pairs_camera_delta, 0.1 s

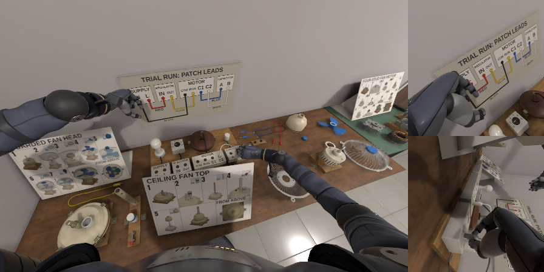R 208 81 799, -31 -25 92, -95 10 -30, 0, tips 16 38 123, 16 58 125, 7 45 63, -10 43 56, -22 42 51. L -250 -97 526, 26 36 90, 0 93 -38, 14, tips 15 -26 124, 15 -68 126, 6 -43 74, -10 -40 66, -21 -39 60. Base. Head 0 50. Camera 735, 0 -64 -77

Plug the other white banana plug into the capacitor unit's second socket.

R: position x=+0 y=+0 z=+0 rotation rx=+0.0 ry=-0.1 rz=+0.1 thumb thumb_x=+0 thumb_y=-1 thumb_z=+0 index index_x=+0 index_y=+1 index_z=+0 middle middle_x=+0 middle_y=+0 middle_z=+0 ring ring_x=+0 ring_y=+0 ring_z=+0 little little_x=+0 little_y=+0 little_z=+0 | L: position x=+0 y=+0 z=+0 thumb thumb_x=+0 thumb_y=+0 thumb_z=+0 index index_x=+0 index_y=+0 index_z=+0 middle middle_x=+0 middle_y=+0 middle_z=+0 ring ring_x=+0 ring_y=+0 ring_z=+0 little little_x=+0 little_y=+0 little_z=+0 | base forward=+0 left=+0 turn_left=+0.0 | head pan=+0.0 tilt=-0.1
